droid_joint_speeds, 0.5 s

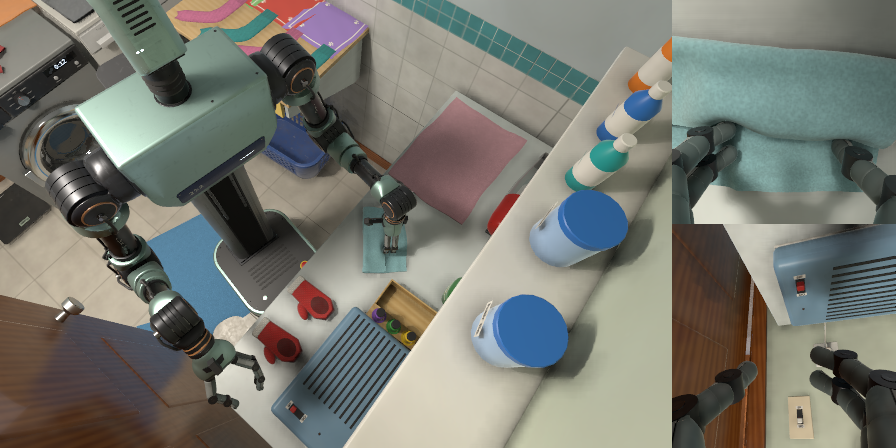R joints -4 12 137 7 -83 -81, 511 -260 1109, 77 0 -64, 0 100 0, 45, tips 0 -32 145, 12 31 146, -12 30 146. L joints -3 16 106 17 -102 -35, 404 310 884, 1 0 -100, -77 64 -1, 82, tips 0 50 146, 12 -49 146, -12 -49 147. Torso joints 836. Base. Camera 616 -87 2033, -28 24 -93, 65 76 0

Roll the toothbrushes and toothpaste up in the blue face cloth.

[0.00, 0.00, 0.00, 0.00, 0.00, 0.00, 0.64, 0.000, 0.000, 0.000, 0.000, 0.000, 0.000, 0.000, 0.000, 0.000, -0.04, -0.04, 0.05, -0.04, -0.01, -0.03, 0.34, 0.000, 0.000, 0.000, 0.000, 0.000, 0.000, 0.000, 0.000, 0.000, 0.000, 0.000, 0.000, 0.000]
